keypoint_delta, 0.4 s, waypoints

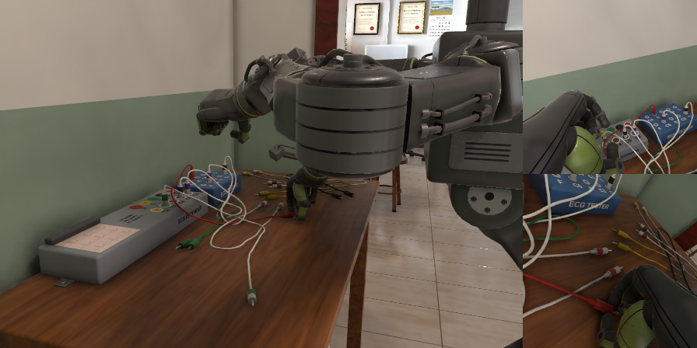R 80 338 973, -9 100 -2, -23 0 97, 5, tips 18 31 106, 18 58 108, 6 43 74, -10 40 66, -21 39 59. L -69 122 838, -7 78 63, 86 37 -36, 12, tips 17 -27 106, 17 -66 108, 6 -43 74, -10 -40 66, -21 -39 60. Base. Camera 333, 0 23 97, 100 -1 0

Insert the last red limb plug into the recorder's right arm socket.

R500501499499500503501500495t500498500i501492500m500500500r500500500l500500499 L500500500504502498496498501t500500500i500500500m500500500r500500500l499500500 B500500500
